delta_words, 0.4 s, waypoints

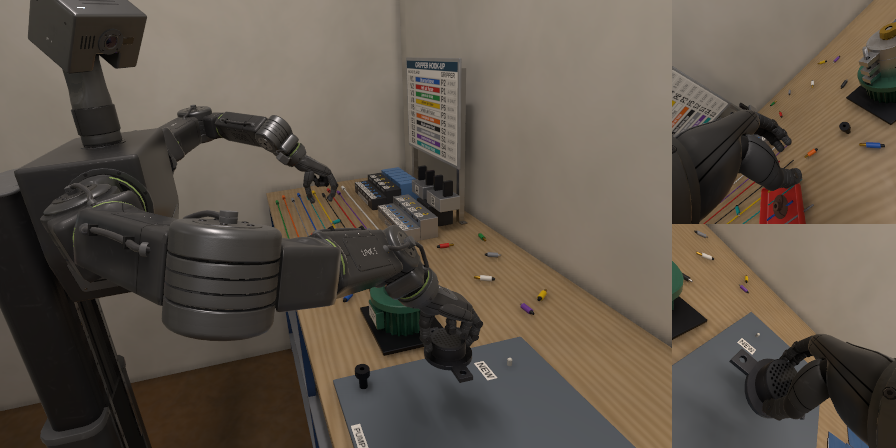R 136 455 595, 0 100 0, 98 0 22, 49, tips 13 9 104, 20 70 105, 5 71 105, -8 35 48, -18 34 43. L -73 364 1100, 0 100 0, -98 0 -22, 32, tips 12 -17 104, 20 -61 105, 5 -62 105, -8 -34 56, -18 -33 50. Base. Camera 604, -3 37 93, 100 9 0

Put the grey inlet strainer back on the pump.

R left 13 up 75 away 81 tipaway 0 close 15t501515498i499493499m500491498r499501499l500501500 L right 0 tipaway 0t500500500i500501500m500499500l499500500 B500500500
